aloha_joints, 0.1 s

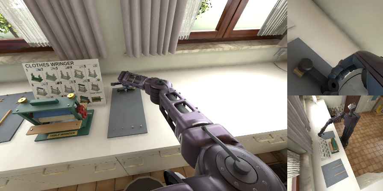R joints 74 20 -87 43 50 -53 57, 699 -193 29, 0 -1 -100, 94 -35 0, 20, tips 13 22 104, 20 54 106, 5 54 105, -8 34 55, -18 33 50. Torso joints 775. Base. Head -28 46. Camera 123 -40 563, 61 -32 -72, -47 -88 0
[1.289, 0.356, -1.521, 0.750, 0.871, -0.925, 1.000, 0.24, 0.013, 0.022, 0.104, 0.020, 0.054, 0.106, 0.005, 0.054, 0.105, -0.008, 0.034, 0.055, -0.018, 0.033, 0.050, 0.775, 0.000, 0.000, 0.000, -0.487, 0.803]

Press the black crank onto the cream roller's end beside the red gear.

[1.289, 0.356, -1.521, 0.751, 0.871, -0.925, 1.000, 0.04, 0.014, 0.038, 0.100, 0.019, 0.048, 0.104, 0.004, 0.048, 0.102, -0.008, 0.034, 0.053, -0.018, 0.033, 0.048, 0.775, 0.000, 0.000, 0.000, -0.487, 0.803]
